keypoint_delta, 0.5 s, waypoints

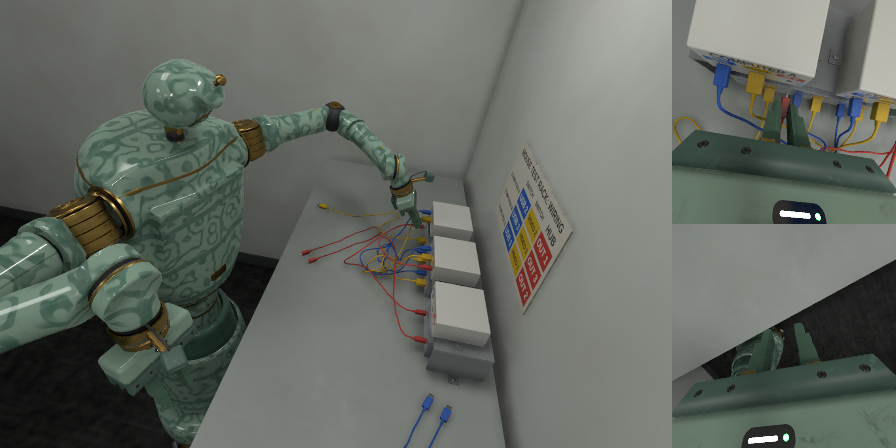R -203 541 287, 15 98 -8, -46 0 -89, 30. L 308 678 926, 51 86 -10, -19 0 -98, 10. Base. Camera 793, 4 60 80, 100 -7 0

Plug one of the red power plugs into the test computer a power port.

R500500500 L519499497499501510496501491 B500500500
